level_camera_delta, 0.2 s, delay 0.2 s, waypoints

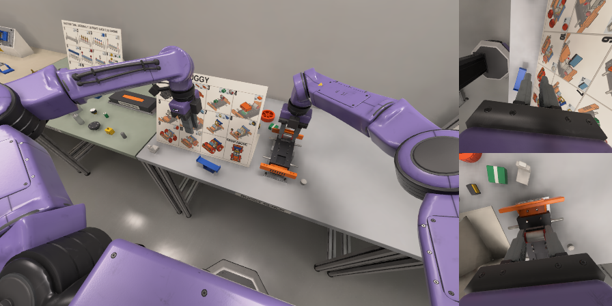R 220 483 461, 0 100 0, 93 0 -36, 39. L -131 417 439, 0 100 0, 36 0 93, 20. Base. Camera 1429, 0 79 62, 100 0 0

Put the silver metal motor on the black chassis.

R500503500500501500490 L500500499500500500500
